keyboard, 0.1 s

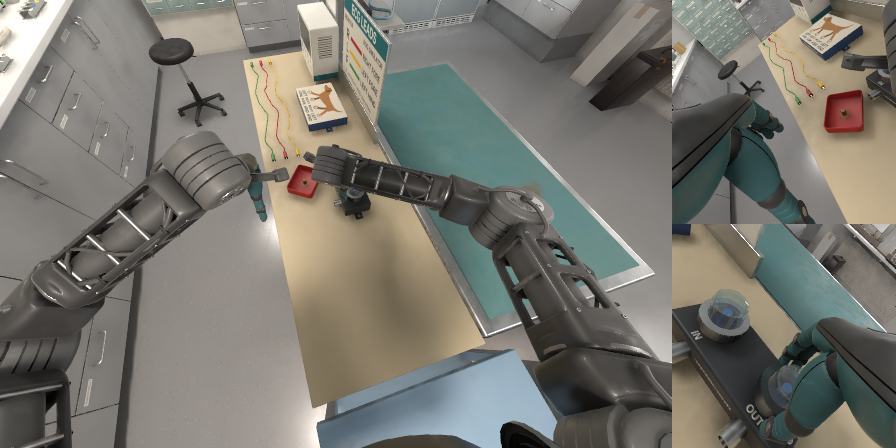R 55 560 407, -1 100 1, 76 0 65, 63, tips 15 7 125, 24 85 126, 6 86 126, -10 42 62. L -171 410 290, 0 100 0, 29 0 -96, 96, tips 15 12 123, 21 -106 124, 4 -106 125, -13 -107 122. Camera 623, 0 89 46, 100 0 0

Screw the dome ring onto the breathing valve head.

R> r1 q12 x2 ring 0 -1 2
